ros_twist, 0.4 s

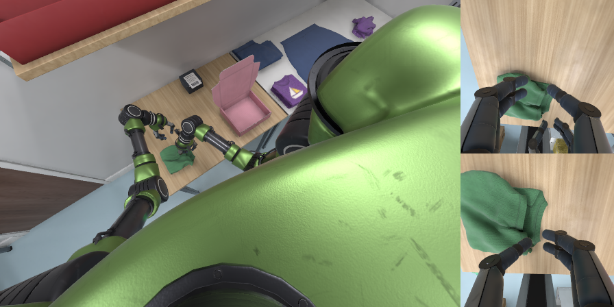R 452 -1 877, 8 3 -100, 11 -99 -2, 16, tips 0 -17 145, 12 16 146, -12 16 146. L 588 53 907, -9 2 -100, 3 -100 -2, 30, tips 0 24 145, 12 -23 147, -12 -23 147. Base. Camera 77 -29 1700, 26 -18 -95, -56 -83 0

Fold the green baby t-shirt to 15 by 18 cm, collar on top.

right_twist: {linear: {x: 0.022, y: 0.004, z: -0.049}, angular: {x: 0.05, y: 0.09, z: -0.20}}
right_gripper: {position: 0.017}
right_thumb: {thumb_x: 0.000, thumb_y: 0.000, thumb_z: 0.000}
right_index: {index_x: 0.000, index_y: 0.000, index_z: 0.000}
right_middle: {middle_x: 0.000, middle_y: 0.000, middle_z: 0.000}
left_twist: {linear: {x: 0.023, y: -0.011, z: 0.005}, angular: {x: 0.05, y: 0.06, z: -0.10}}
left_gripper: {position: 0.030}
left_thumb: {thumb_x: 0.000, thumb_y: 0.000, thumb_z: 0.000}
left_index: {index_x: 0.000, index_y: 0.000, index_z: 0.000}
left_middle: {middle_x: 0.000, middle_y: 0.000, middle_z: 0.000}
cmd_vel: {linear: {x: 0.000, y: 0.000}, angular: {z: 0.000}}
